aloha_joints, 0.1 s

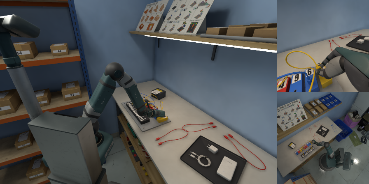R joints 44 27 131 -35 64, 485 -355 80, 76 2 -65, 1 -100 -3, 1, tips 18 36 125, 16 58 126, 6 45 63. Torso joints 603. Base. Camera -438 -438 742, 86 25 -45, 26 -96 -3
[0.762, 0.470, 2.282, -0.616, 1.120, 0.01, 0.018, 0.036, 0.125, 0.016, 0.058, 0.126, 0.006, 0.045, 0.063, 0.603, 0.000, 0.000, 0.000]

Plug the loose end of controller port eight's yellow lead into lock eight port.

[0.762, 0.469, 2.282, -0.615, 1.120, 0.00, 0.019, 0.051, 0.120, 0.018, 0.042, 0.120, 0.006, 0.045, 0.063, 0.603, 0.000, 0.000, 0.000]
